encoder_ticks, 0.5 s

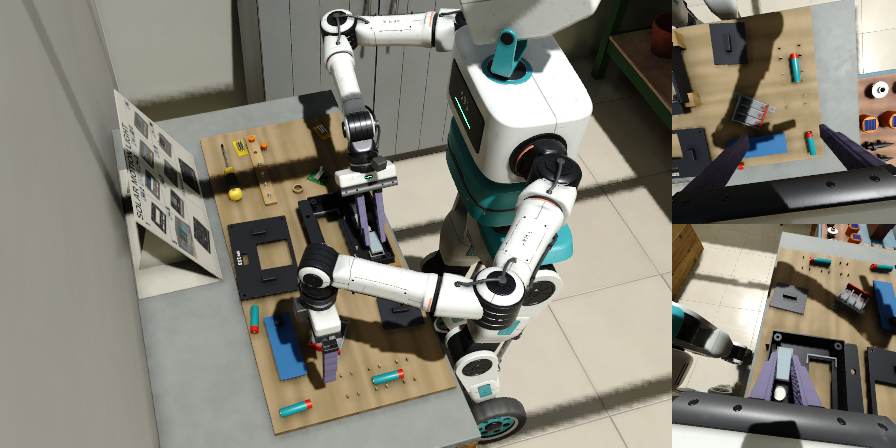R joints 82 25 -95 114 -97 55 -6, 345 73 923, -5 50 -86, 100 8 -1, 24. L joints 93 54 -91 80 -88 93 -149, 526 365 984, 0 0 -100, -8 100 0, 128. Torso joints 392. Base. Camera 665 1165 2312, -13 -63 -76, -98 20 0
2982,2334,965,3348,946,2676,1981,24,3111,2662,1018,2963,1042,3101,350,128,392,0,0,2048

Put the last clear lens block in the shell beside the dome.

2996,2324,948,3383,867,2684,2049,1,3111,2662,1018,2962,1042,3100,350,128,392,0,0,2048
